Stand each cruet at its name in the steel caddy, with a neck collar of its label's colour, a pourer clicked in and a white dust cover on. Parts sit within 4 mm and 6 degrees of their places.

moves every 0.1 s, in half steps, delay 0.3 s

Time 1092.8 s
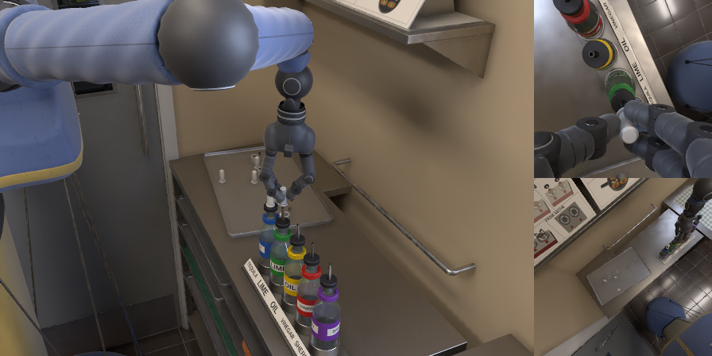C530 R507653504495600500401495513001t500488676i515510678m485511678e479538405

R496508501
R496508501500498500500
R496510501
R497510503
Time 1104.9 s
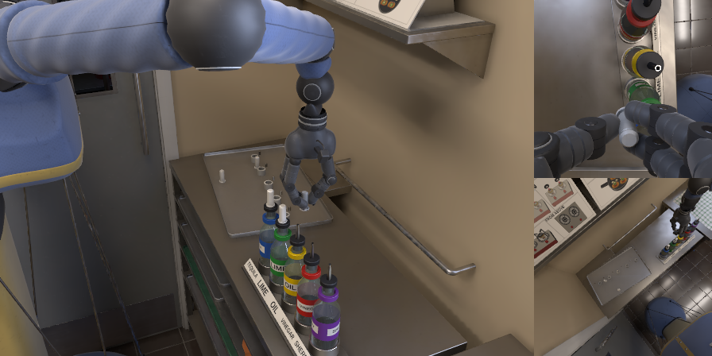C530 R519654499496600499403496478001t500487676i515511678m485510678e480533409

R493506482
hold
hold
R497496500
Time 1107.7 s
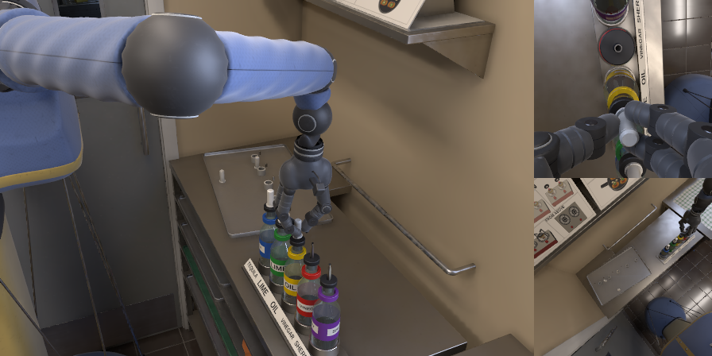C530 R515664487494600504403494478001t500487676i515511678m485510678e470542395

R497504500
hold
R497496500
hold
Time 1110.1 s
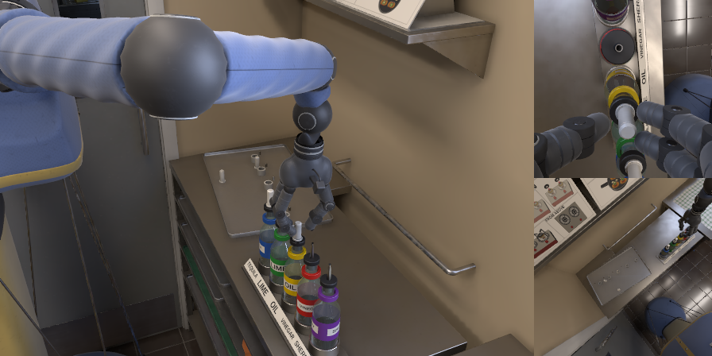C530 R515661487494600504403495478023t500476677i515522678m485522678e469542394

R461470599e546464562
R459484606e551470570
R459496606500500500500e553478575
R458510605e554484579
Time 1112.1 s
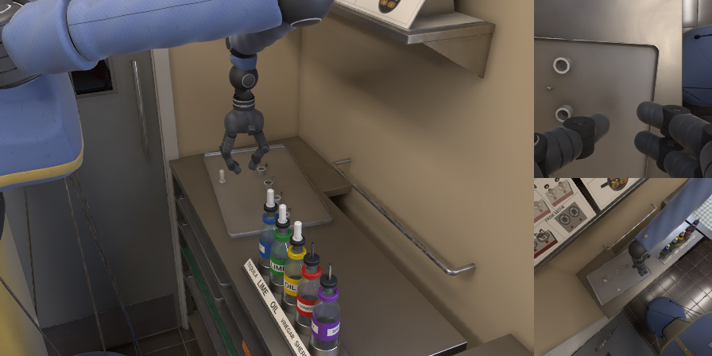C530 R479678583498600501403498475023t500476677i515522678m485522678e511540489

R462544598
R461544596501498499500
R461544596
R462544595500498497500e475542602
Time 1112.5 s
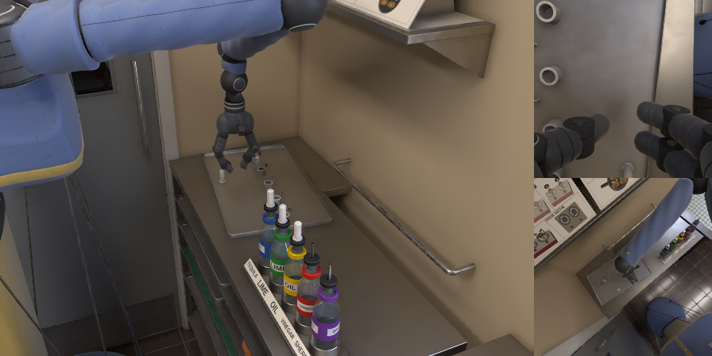C530 R472688603498600500403499475023t500476677i515522678m485522678e511548514

R462542592e472538596
R465540584e469536588
R472534571e476538564
R479524555e479528550
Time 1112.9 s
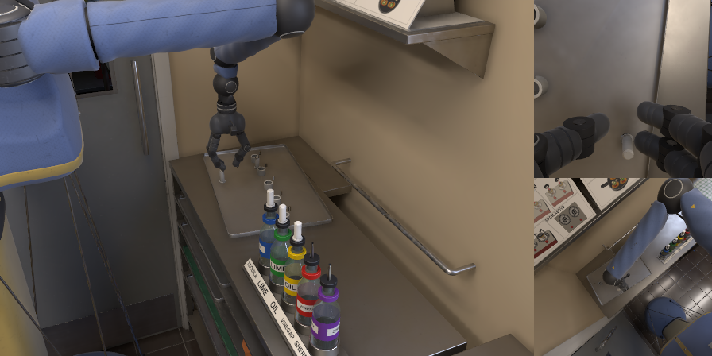C530 R464698623499600499404499474023t500476677i515522678m485522678e507558536

R485516535e486520531
Re496508513
R497500503501500499500
hold
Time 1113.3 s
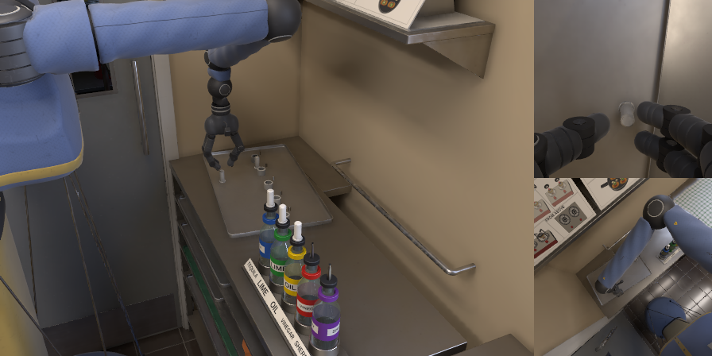C530 R459705637499600499404499474023t500476677i515522678m485522678e501565551

hold
hold
R497514500
R497532500
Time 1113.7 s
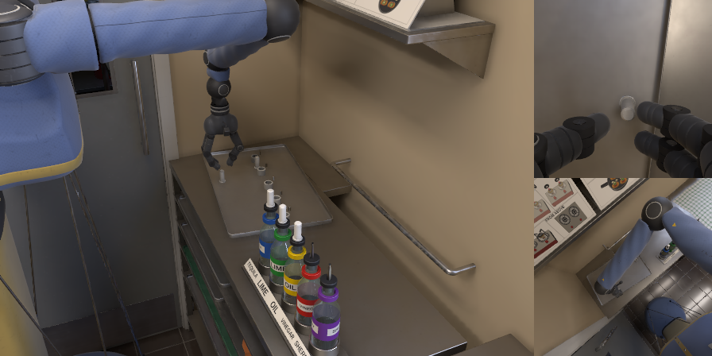C530 R459705638500600500404500473023t500476677i515522678m485522678e500565553

R496544499
R497542500t500505500i500496500m500495500
R497536500t500506500i500495500m500494500
R497526500t500506500i500495500m500494500
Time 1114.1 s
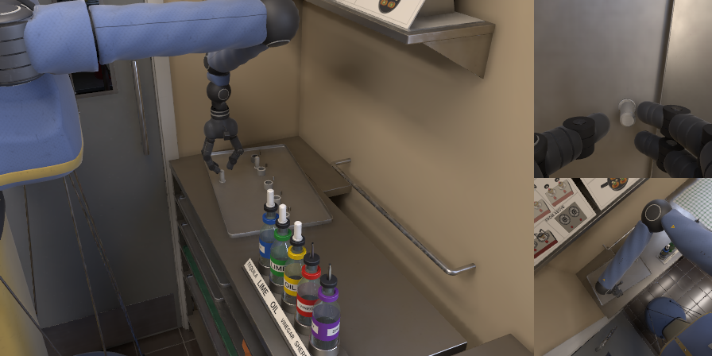C530 R459710638500600500404500473023t500476677i515522678m485522678e500568554

Rt500506500i500495500m500494500
R496502501t500506500i500495500m500494500
Rt500506500i500495500m500494500
Rt500506500i500495500m500494500
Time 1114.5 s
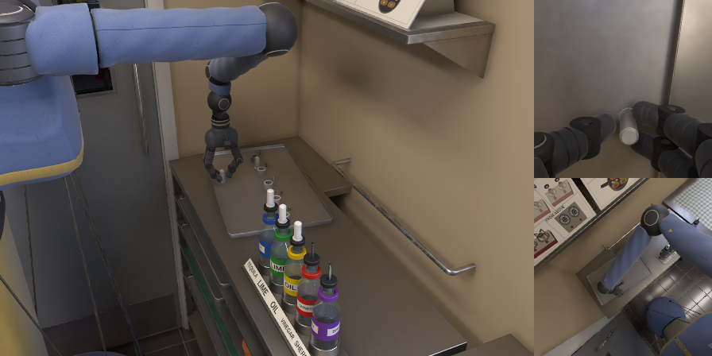C530 R459717637500600500404500474012t500483677i515517678m485516678e499574554

Rt500502499i500499500m500498499
Rt500504498i500497499m500496498
Rt500507496i500495497m500494497
Rt500509496i500494497
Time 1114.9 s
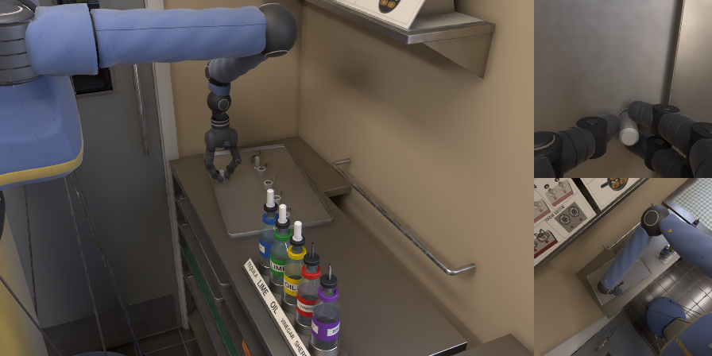C530 R458717638500600500404500474003t500487678i515513679m485512679e499574554

Rm500494497
Ri500494498m500493497
R497494500
R499474499
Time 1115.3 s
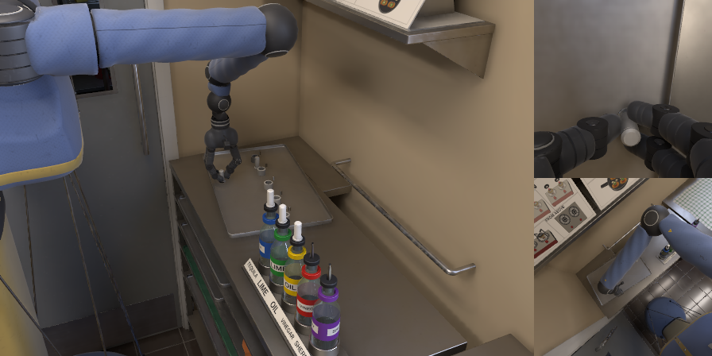C530 R458717638500600500404500474001t500488676i515513678m485511678e499574554

R503452492
R511438469e518452465
R520432443
R526430422
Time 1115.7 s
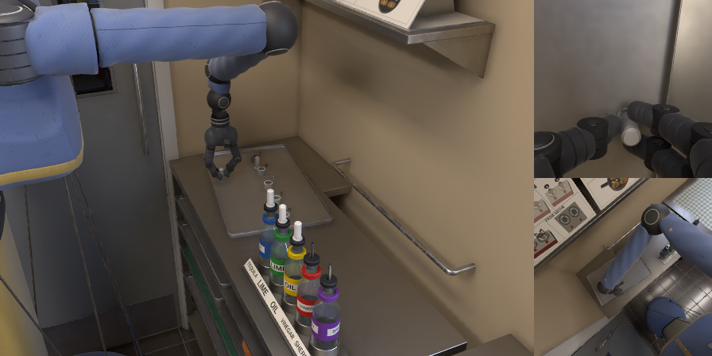C530 R459714637500600500404500473001t500488676i515513678m485511678e500573554

R531430412499498501500
R534432409e528444404
R532434411e524442402
R531434412497500503500e519444398
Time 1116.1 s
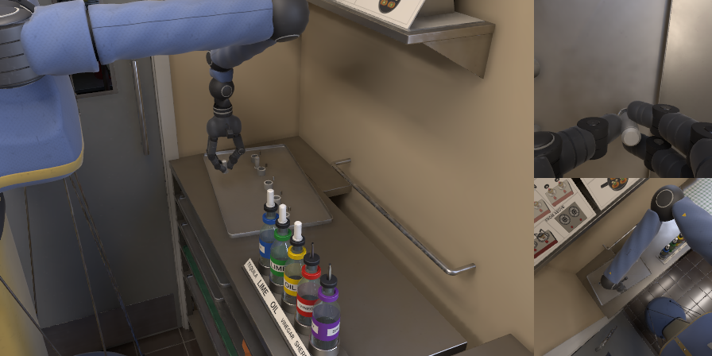C530 R463700625500600501404501473001t500488676i515513678m485510678e504562542

R531434409e515448394
R534432409e509446391
R532432411499498501500e504446391
R531436412
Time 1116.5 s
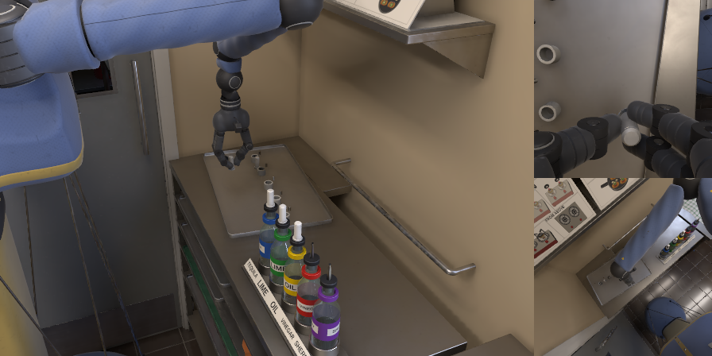C530 R471687606499600501404500473001t500488676i515513678m485510678e509550522

R532434411
R534434409497500503500
R532436408e482456384
R533442406e477460384
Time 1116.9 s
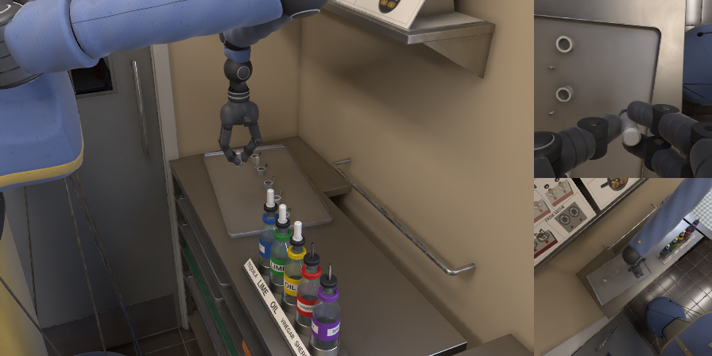C530 R478673587499600501404499472001t500488676i515513678m485510678e510538498

R535446405e473468383
R536452401e470480377
R535458399499498501500e464484380
R536466398e460488384
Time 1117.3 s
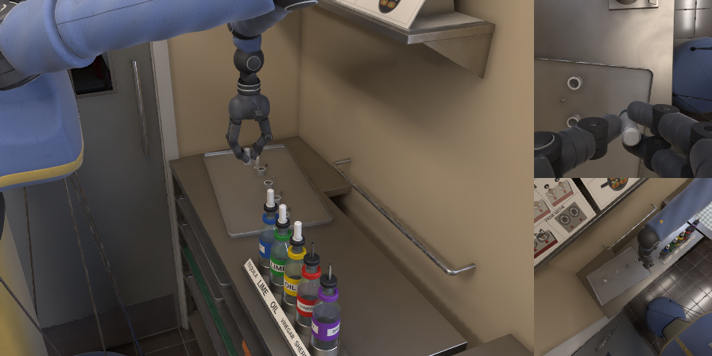C530 R485661567498600500404498472001t500488676i515513678m485510678e507529474

R538470397
R536476395
R538482394497500500500
R539488392e450514400
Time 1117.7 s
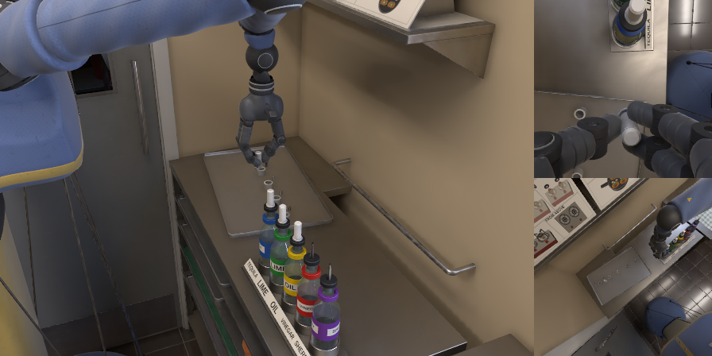C530 R494653545497600501404498471001t500488676i515513678m485510678e499525448

R541494394499500501500e447516406
R538496394499498501500e446520410
R539498392
R538496394497500500500
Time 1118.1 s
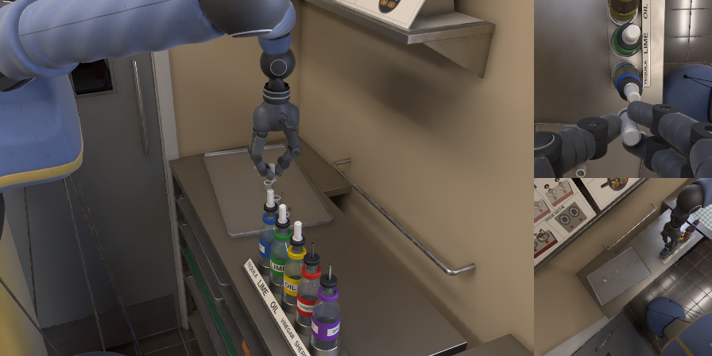C530 R502650522497600500404497471001t500488676i515513678m485510678e489527425

R538498391
R539498392497500500500e446530430
R539498395497498500500e449526438
R536500401e456524451
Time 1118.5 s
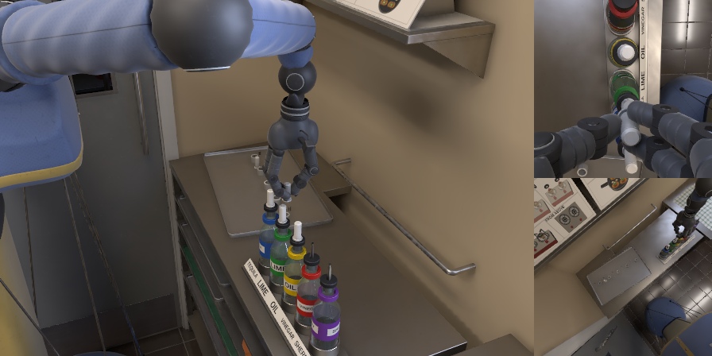C530 R511650500495600500405496470001t500488676i515513678m485510678e477532405

R532504414e462528456
R522512438e477522475
R514518460
R507512482
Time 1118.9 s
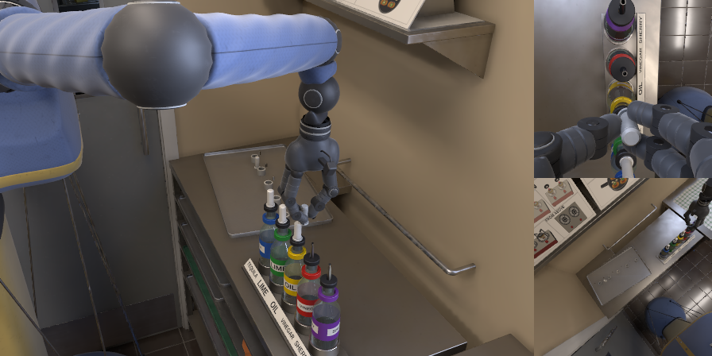C530 R519650478495600500405495469001t500488676i515513678m485510678e466538392

hold
hold
hold
hold
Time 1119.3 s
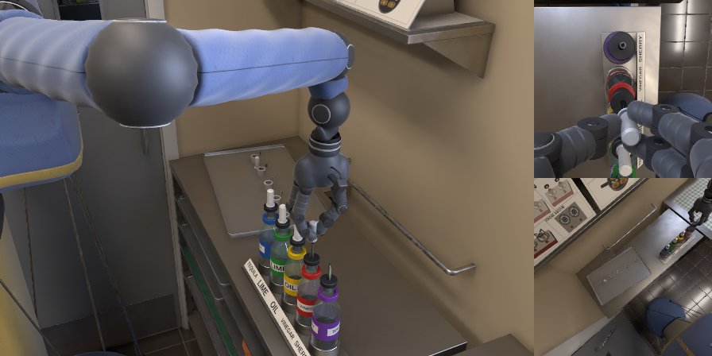C530 R522653470495600500405495469001t500488676i515513678m485510678e462541388

hold
R500498503
R501500504
R499502504
R497504503
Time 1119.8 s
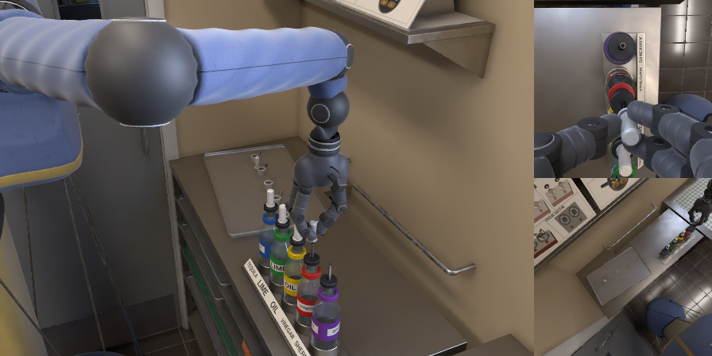C530 R522653470495600499405495469001t500488676i515513678m485510678e462541388

R496506501
R496508501
R496508501
R499508501
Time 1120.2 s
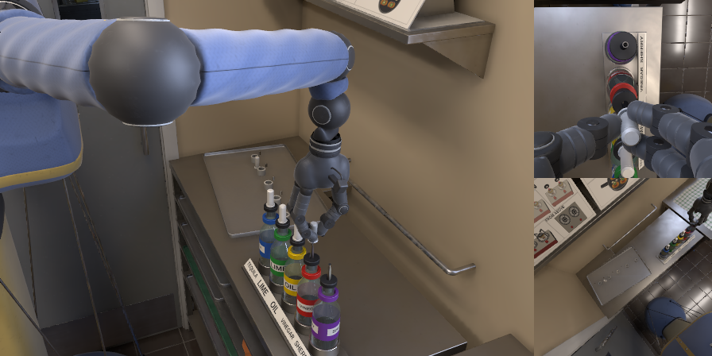C530 R523654470495600499405495469001t500488676i515513678m485510678e463541388

R499508501
R496508501
R496508501
R496508501
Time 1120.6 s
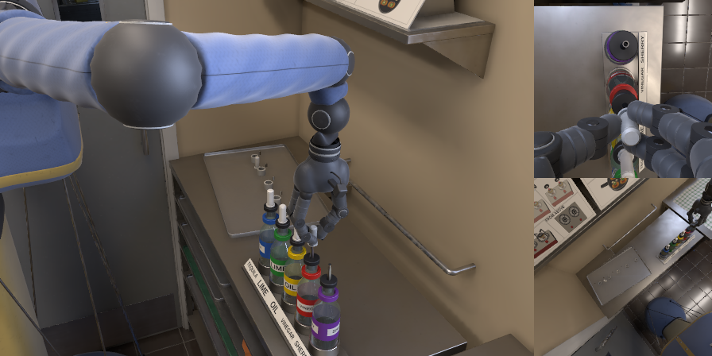C530 R523657470495600499405495469001t500488676i515513678m485510678e463542389

R499508501
R499508501
R497508503
R496508501
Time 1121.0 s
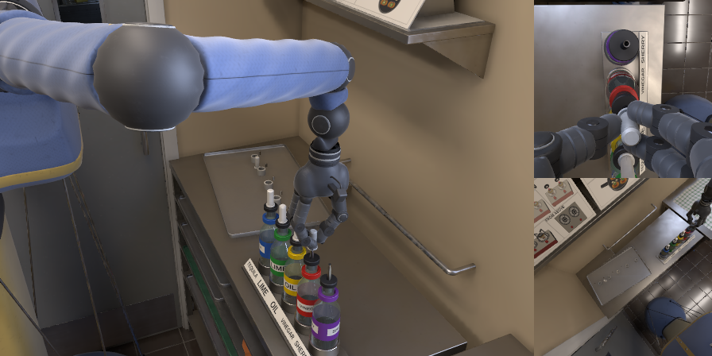C530 R522659470495600499405495469001t500488676i515513678m485510678e464543389

R496508501
R497508500
R496508501
R496508501
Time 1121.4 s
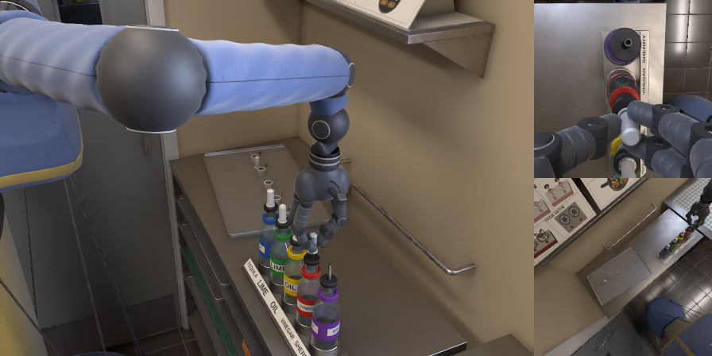C530 R523662471495600499405495469001t500488676i515513678m485510678e464544389

R497506503
R499504501
R497504503
R496504501
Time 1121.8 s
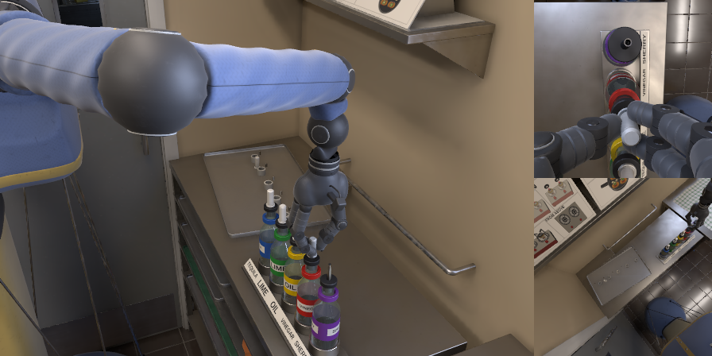C530 R522664470495600499405495469001t500488676i515513678m485510678e464545389

R496502501
hold
hold
Rt500506497i500495498m500495498
